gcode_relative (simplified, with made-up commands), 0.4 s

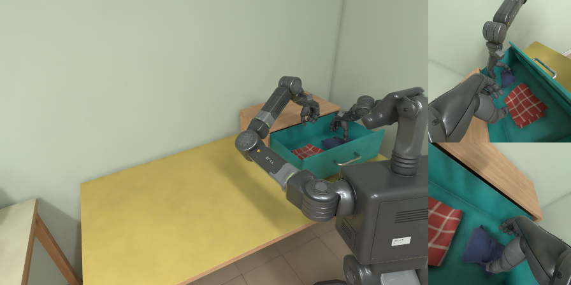R 627 -133 91, 0 0 -100, 98 20 0, 83, tips 15 -2 124, 21 96 126, 4 96 125, -12 96 122, -27 94 107. L 547 65 231, 0 0 -100, -33 94 0, 28, tips 15 -25 124, 21 -68 125, 4 -68 125, -13 -69 122, -28 -71 110. Base. Camera -492 523 857, 84 -2 -54, -8 -99 -9

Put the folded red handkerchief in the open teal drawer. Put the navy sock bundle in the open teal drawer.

T1 G91 G1 X-0.3 Y0.7 Z88.3 A0.0 B0.0 C0.0 S83.8
T2 G91 G1 X0.0 Y0.0 Z0.0 A0.0 B0.0 C0.0 S27.9
